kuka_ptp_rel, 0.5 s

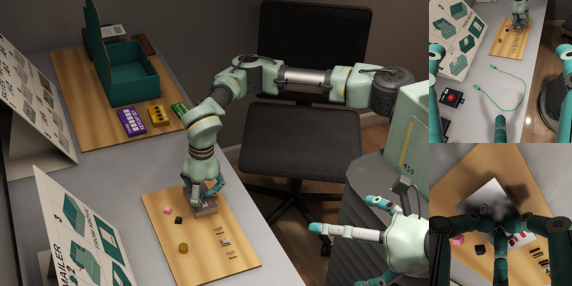R joints 80 49 -77 98 -136 118 75, 516 -290 32, 2 -1 -100, -39 92 -1, 13, tips 0 -16 133, 12 7 132, -12 7 133. L joints 74 50 -19 115 -108 111 -107, 439 185 343, 33 -76 -56, -82 -53 24, 142, tips 0 82 147, 71 -41 147, -71 -41 147. Torso joints 254. Base. Camera 887 660 1040, -31 -71 -63, -92 39 0

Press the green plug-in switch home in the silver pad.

R: PTP_REL {A1 0.37, A2 -0.05, A3 -0.04, A4 0.02, A5 0.09, A6 0.32, A7 -0.08}
R: GRIP(19.6)
R: SET_thumb({thumb_x 0.0, thumb_y -0.1, thumb_z 0.0})
R: SET_index({index_x 1.1, index_y 1.0, index_z 0.0})
R: SET_middle({middle_x -2.5, middle_y 0.7, middle_z -0.1})
